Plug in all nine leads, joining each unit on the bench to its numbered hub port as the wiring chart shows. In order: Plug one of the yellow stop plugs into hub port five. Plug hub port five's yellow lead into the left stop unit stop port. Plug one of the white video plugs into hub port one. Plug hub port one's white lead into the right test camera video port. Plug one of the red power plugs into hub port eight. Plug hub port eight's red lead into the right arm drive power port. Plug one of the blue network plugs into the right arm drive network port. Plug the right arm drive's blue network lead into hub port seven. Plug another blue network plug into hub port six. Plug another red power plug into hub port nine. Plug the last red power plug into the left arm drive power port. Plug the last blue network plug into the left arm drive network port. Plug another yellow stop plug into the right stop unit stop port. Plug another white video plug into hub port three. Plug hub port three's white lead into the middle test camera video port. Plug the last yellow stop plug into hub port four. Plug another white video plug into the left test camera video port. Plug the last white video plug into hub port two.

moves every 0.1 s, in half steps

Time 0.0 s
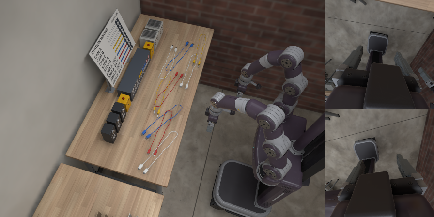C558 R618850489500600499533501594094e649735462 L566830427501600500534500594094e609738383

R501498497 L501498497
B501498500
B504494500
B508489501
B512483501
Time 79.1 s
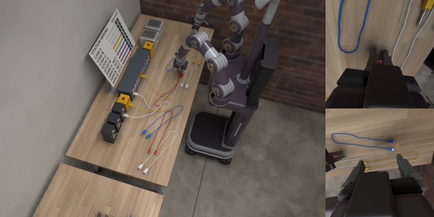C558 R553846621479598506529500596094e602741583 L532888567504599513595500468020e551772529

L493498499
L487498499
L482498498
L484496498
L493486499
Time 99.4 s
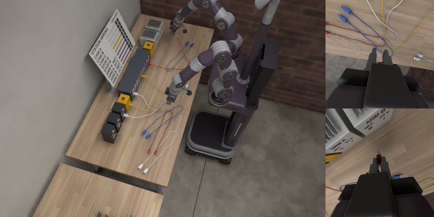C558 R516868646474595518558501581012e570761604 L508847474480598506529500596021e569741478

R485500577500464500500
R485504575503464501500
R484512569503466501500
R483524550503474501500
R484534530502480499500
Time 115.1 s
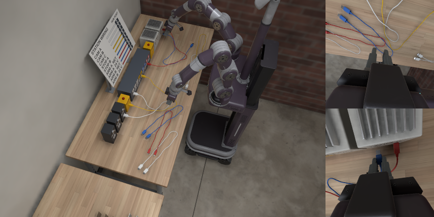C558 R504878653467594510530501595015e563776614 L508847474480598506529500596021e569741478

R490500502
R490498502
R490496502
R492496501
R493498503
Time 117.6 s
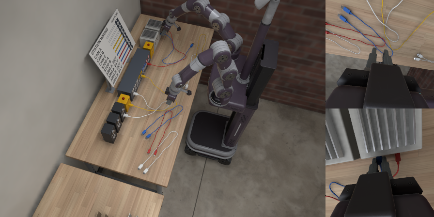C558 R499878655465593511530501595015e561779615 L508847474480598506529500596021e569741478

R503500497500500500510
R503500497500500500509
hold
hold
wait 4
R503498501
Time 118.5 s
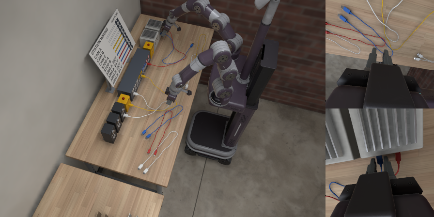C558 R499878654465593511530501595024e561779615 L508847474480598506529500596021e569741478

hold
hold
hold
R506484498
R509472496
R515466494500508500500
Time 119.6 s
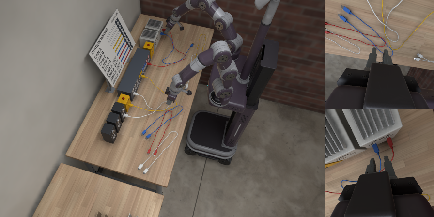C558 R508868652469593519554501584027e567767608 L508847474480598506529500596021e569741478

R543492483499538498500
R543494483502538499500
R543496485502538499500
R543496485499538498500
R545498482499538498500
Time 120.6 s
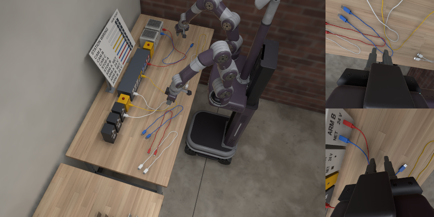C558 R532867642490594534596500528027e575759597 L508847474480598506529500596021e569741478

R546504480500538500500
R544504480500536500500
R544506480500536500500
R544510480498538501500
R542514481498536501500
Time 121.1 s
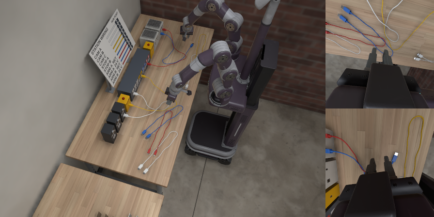C558 R544869636503594535600500492027e578759594 L508847474480598506529500596021e569741478

R542518481499536498500
R538522481499536498500
R534528482498538501500
R525534488498536501500
R517538493498536501500
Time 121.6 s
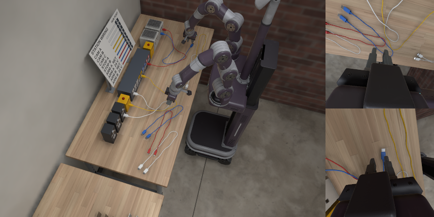C558 R553876632514594532592500460027e576763595 L508847474480598506529500596021e569741478

R509532496500528500500
R505522496500520500500
R503512497
hold
hold
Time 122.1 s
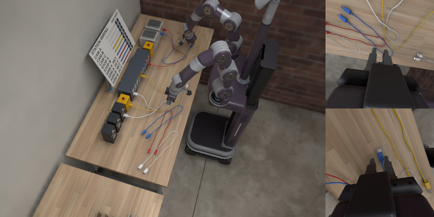C558 R555882631520594528582499443027e573767597 L508847474480598506529500596021e569741478

hold
R503500501
R505504502501496502500
R508506503501494502500
R508506503500494500500
R507506501500494500500
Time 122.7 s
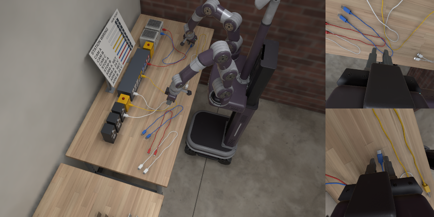C558 R555884632519594529584500446027e573768597 L508847474480598506529500596021e569741478

R504508500
R502510499
R502510499
R502508499
R502510499
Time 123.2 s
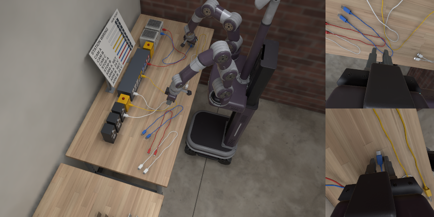C558 R556887632518594529585500447027e572770598 L508847474480598506529500596021e569741478

R500510500
R500508500
R502510499
R502498499
hold
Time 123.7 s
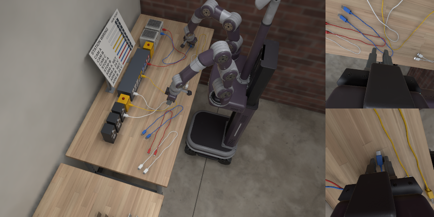C558 R556888632518594529585499448027e572771598 L508847474480598506529500596021e569741478

hold
hold
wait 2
R504498499
R504498499500500500473
hold
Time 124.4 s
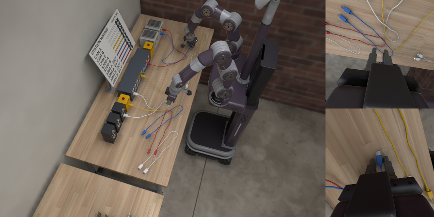C558 R556888632518594529585500448027e572771598 L508847474480598506529500596021e569741478

R502498499
hold
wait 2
R502486499
R502470499500498500500
R498454494500492500500
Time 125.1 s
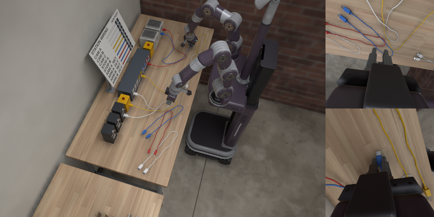C558 R556886632518594529585500448015e573769597 L508847474480598506529500596021e569741478

R491446488500484500500
R477446479500474500500
R464452469499468498500
R456462459499466498500
R450474455498464501500
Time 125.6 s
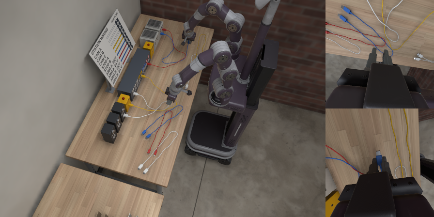C558 R548872625511594533596499471015e577760589 L508847474480598506529500596021e569741478

R447484452498464501500
R445492449498464501500
R443494449498462501500
R443496449498464501500
R445498449498464501500
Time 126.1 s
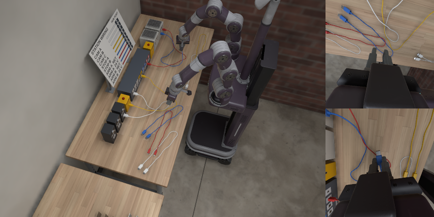C558 R533869612499594534600499505015e574759581 L508847474480598506529500596021e569741478

R445498449498462501500
R445496449498462501500
R444496447500464500500
R444496447501464502500
R446496446499464503500
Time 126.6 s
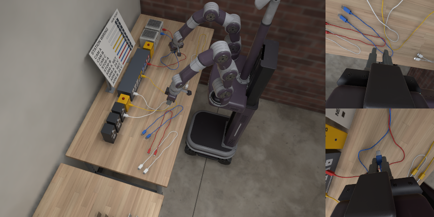C558 R518869597487594532592499540015e569760575 L508847474480598506529500596021e569741478

R447496448498464501500
R447496448498462501500
R447498448498462501500
R446496446498464501500
R446496446500464500500
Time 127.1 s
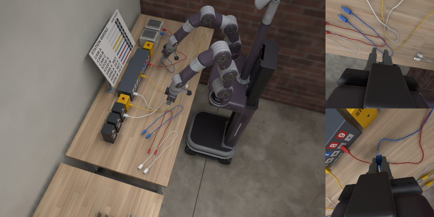C558 R503868583477594525573500569015e564762570 L508847474480598506529500596021e569741478

R446498446500462500500
R449498447498462501500
R449500447498464501500
R448506450498464501500
R447514454498464501500
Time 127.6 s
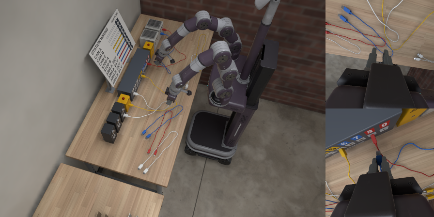C558 R488869568471595515545499589015e557767565 L508847474480598506529500596021e569741478

R455526468499470503500
R467534483499480503500
R476534494499490503500
R484526504
R488514507500498500500
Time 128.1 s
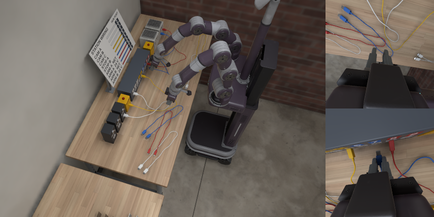C558 R479877563468594510530500595015e550776564 L508847474480598506529500596021e569741478

R489504504
hold
hold
hold
R499500503499502503500
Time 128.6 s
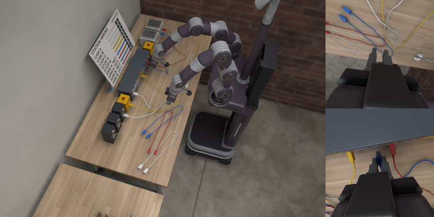C558 R477878564468594510529500596015e549777564 L508847474480598506529500596021e569741478

R495502504
R493502503499502503500
R491498504
R491498504501500502500
R493498505
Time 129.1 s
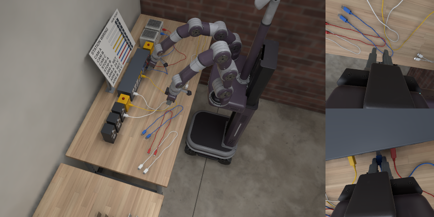C558 R474878565467594510530501595015e547779565 L508847474480598506529500596021e569741478

R493498505
R491498506
R490498506
R488500507
R488500507501500504500
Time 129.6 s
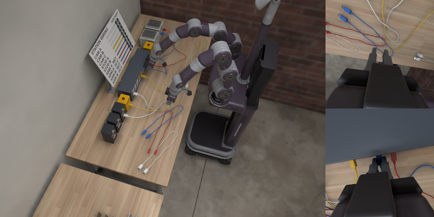C558 R472878565467594509530501595015e546780565 L508847473480598506529500596021e569741478

R486500508
R481500507
R478500509500500504500
R480500508
R476500510
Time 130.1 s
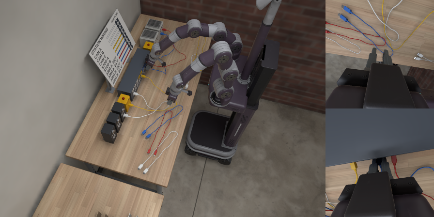C558 R471878566467594510530501595015e545782565 L509846473480598506529500596021e569741478

R472500511
R497502503501500502500
R497502503500500504500
hold
hold
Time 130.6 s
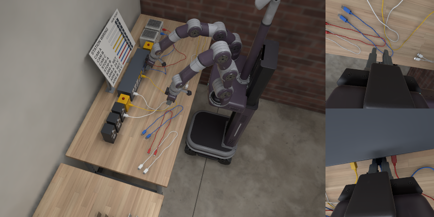C558 R471878566466594509530501596015e546781565 L508847474480598506529500596021e569741478

hold
hold
R499500503501502504500
R504500500
hold
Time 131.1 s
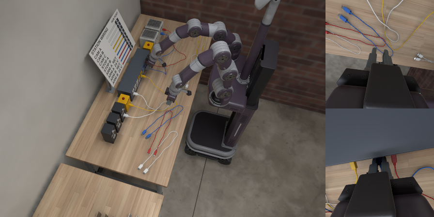C558 R471878566465593510530501595015e546781565 L508847474480598506529500596021e569741478

hold
hold
R504498500500500500510
R506498500500500500509
R504498500
hold
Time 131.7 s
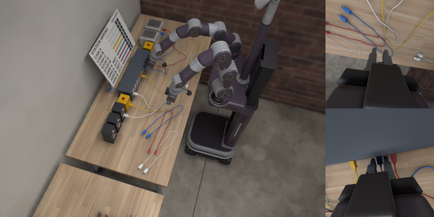C558 R472878566465593510530501595024e547780565 L508847474480598506529500596021e569741478

hold
hold
R504486500 L494504491501492502500
R511472500 L486510480501484502500
R519460505 L475516469499476503500
R531452513499500498500 L465520460500470504505
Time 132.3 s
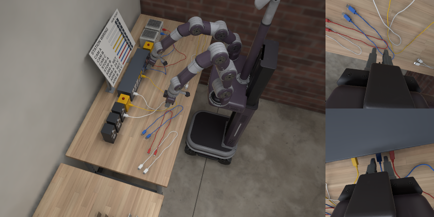C558 R473873566465593510530501595024e549776565 L504849469479598504518500598021e565743476

R550450528499500496500 L457524452500466506500
R568454540500500496500 L455528447500464506500
R576464550500500494500 L454530445498466505500
R577472553 L454530443498466505500
R578478555500500494500 L454530443499466507500
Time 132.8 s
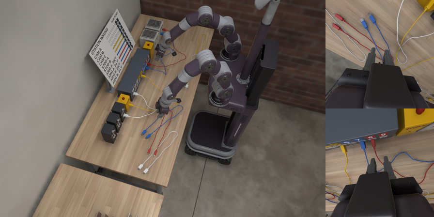C558 R490862577467594509530501595024e562761571 L491858455475597497485499599026e550749470

R580480556500500494500 L454532445497464508500
R580480556498500494500 L455536447496464506500
R579480557498500494500 L458540450498466505500
R580480556500500494500 L464546452496466506500
R580480556500500494500 L469552459496466506500
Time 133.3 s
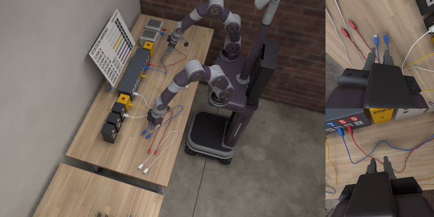C558 R512856592471595508529501596024e577751578 L479870440474595486453500588026e537760463

R580482556 L478552472496466506500
R580482556500500494500 L491548484496466506500
R581480558 L497534493496472506500
R580480556500500494500 L501520497495480504500
R580480556 L504508499
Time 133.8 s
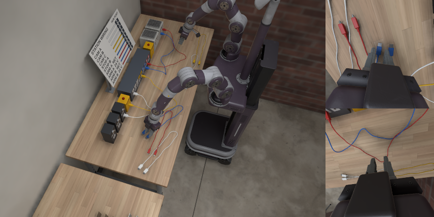C558 R533851607474596507529501596024e592745582 L476882436475594477431500572026e530771462

R579482557500500494500 L502500499
R573484553
R565484545501502493500 L501498502500500500500
R550488534
R533492523500500496500
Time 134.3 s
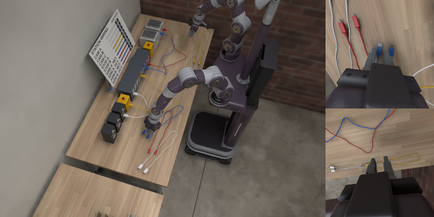C558 R550847620478597506530500596024e602743582 L476882436475594476430500572026e530771462

R518496512
R509498505
hold
hold
hold
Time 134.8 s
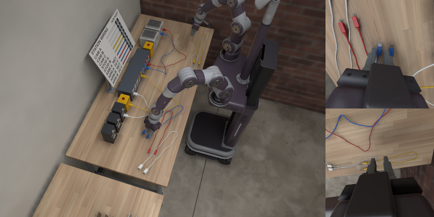C558 R553846622479598506529500596024e603743582 L476882436475594476430500572026e530771462

L504502500
L504508500500502500500
L505510502
L505508502502502499500
L503508501
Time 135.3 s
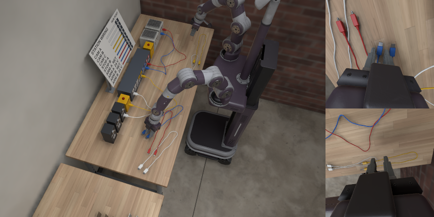C558 R552846622479598506529500596024e603743582 L476884436475594477431500573026e529773462

L502510499
L502510499
L502508499
L502508499
L503508501
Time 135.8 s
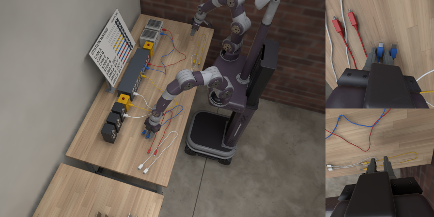C558 R552846622479598506529500596024e603743582 L476887436476594477431500573026e528775461

L503508501
L502498499
hold
hold
hold
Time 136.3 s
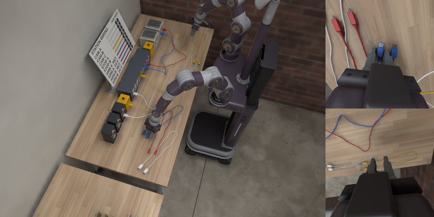C558 R553846622479598506529500596024e603743582 L476888436476594477431500573026e528775461

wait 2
L503496501
L503496501499500503474
hold
L502498499500500500500
hold
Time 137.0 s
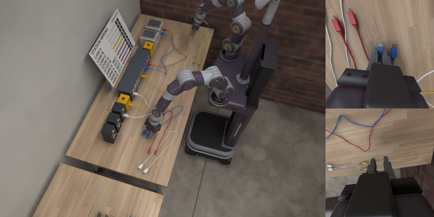C558 R553846622479598506529500596024e603743582 L476888436475594477431500573015e528775461

hold
L503498501
hold
hold
L503486501
L503470501
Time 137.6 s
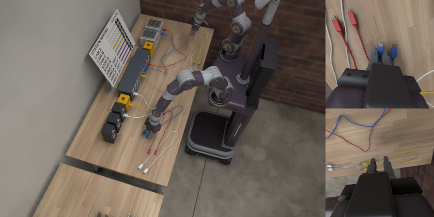C558 R552846622479598506529500596024e603743582 L476887436475594477431500573015e529775462

L503454507500506500500
L501444519500512500500
L503444544500516500500
L504448569500520500500
L504462587501522497500
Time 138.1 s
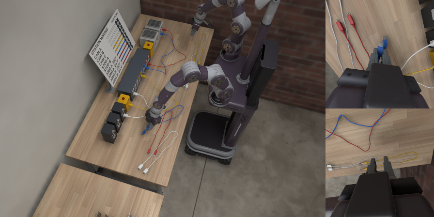C558 R552846621479598507529500596024e603743582 L476873445472594479441500580015e535763467

L503478594501522497500
L504488595502524499500
L504494597503524501500
L504496597503524501500
L504498597502524499500
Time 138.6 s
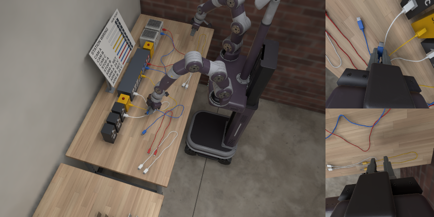C558 R552846622479598507529500596024e603743582 L477869469469594485457500590015e538759480

L504498597502524499500
L505496599502522499500
L505496599502522499500
L505496599502524499500
L506496597503524501500
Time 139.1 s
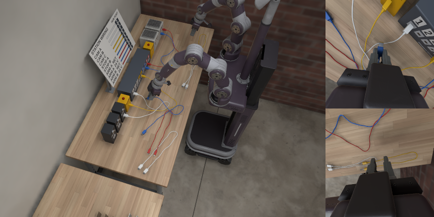C558 R553846622479598507529500596024e603743582 L478868498467594493480500598015e539759492

L504496597503524501500
L506496597500524500500
L504496597500524500500
L504498597502524499500
L504496597503524501500
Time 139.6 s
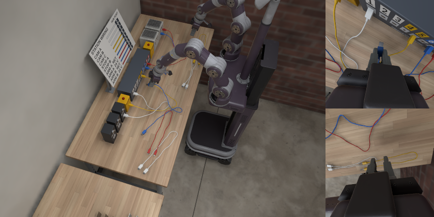C558 R553846622479598506529500596024e603743582 L478867525466594500502501600015e540761504

L506498597503524501500
L505500595502524499500
L502504592502524499500
L498512582502522499500
L493526559503518501500
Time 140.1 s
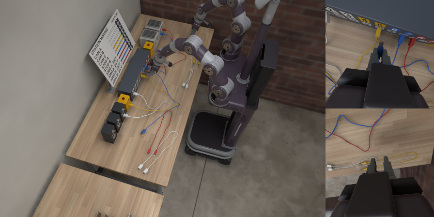C558 R553846622479598506529500596024e603743582 L479869550467594508524501597015e539767515

L490536534503514501500
L487534516
L486526508
L486514503
L488504503
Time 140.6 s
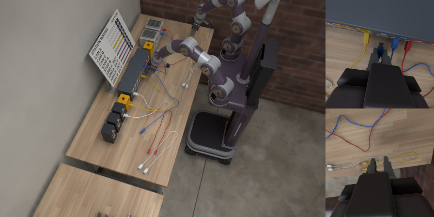C558 R553846622479598506529500596024e603743582 L475877556468594510530500595015e535774519

hold
hold
hold
hold
L499500498
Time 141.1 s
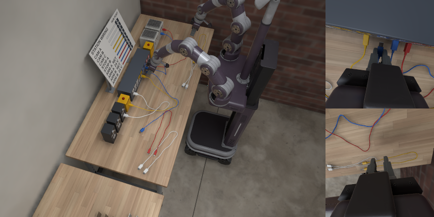C558 R553846622479598506529500596024e603743582 L474877556467594511530500595015e534775519

L499500496
L500498496
hold
hold
hold
L499498498
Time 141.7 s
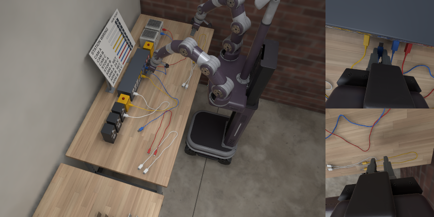C558 R553846622479598506529500596024e603743582 L474877556467594511530500595015e534775519

L494500500
L492500501
L492498501
L492498501
L490498502
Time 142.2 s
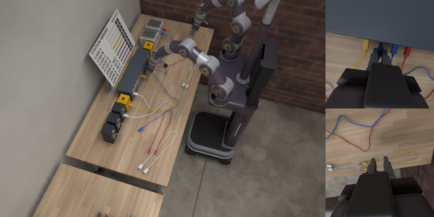C558 R553846622479598506529500596024e603743582 L471877557468594511530500595015e533777519

L490498502
L490498502
L488500503
L486500501
L486500501501500502500
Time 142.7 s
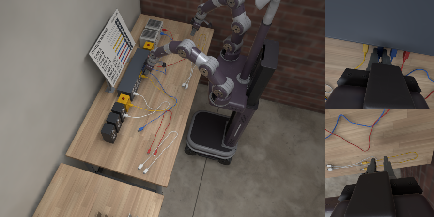C558 R553846622479598506529500596024e603743582 L469877557468594510530500595015e531778520

L482500503501500504500
L480500504
L480500504501500504500
L478500504
L474500506
